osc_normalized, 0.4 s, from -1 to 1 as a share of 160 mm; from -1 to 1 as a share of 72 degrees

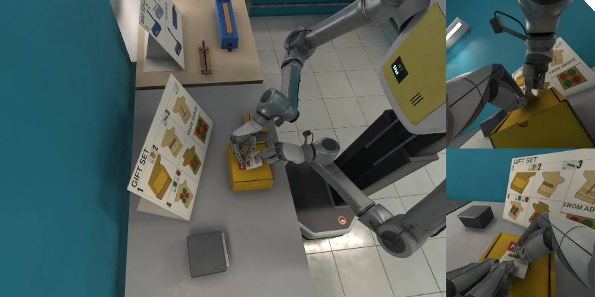R 550 43 890, 0 62 -78, 100 0 0, 0, tips 18 44 133, 20 55 135, 7 47 74, -11 45 65. L 491 45 906, 79 -2 -61, -61 -6 -79, 0, tips 18 -45 134, 18 -57 135, 7 -48 68, -11 -47 60. Base. Camera 708 416 1734, -10 -45 -89, -99 12 5

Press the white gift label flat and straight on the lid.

[0.002, 0.000, -0.001, 0.000, 0.000, 0.000, 1.00, 0.021, 0.102, -0.054, 0.020, -0.107, -0.063, 0.000, 0.001, -0.030, 0.000, 0.011, -0.028, 0.000, 0.000, 0.000, 0.000, 0.000, 0.000, 1.00, -0.002, 0.025, 0.003, -0.001, -0.021, 0.002, 0.000, 0.000, 0.000, 0.000, 0.000, 0.000, 0.000, 0.000, 0.000]
